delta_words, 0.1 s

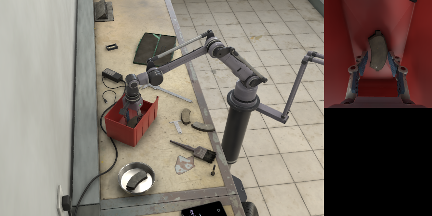R -88 1216 1175, 0 100 0, -89 0 46, 51. Camera 1247, 3 69 72, 100 -4 0

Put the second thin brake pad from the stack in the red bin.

R right 0 open 14
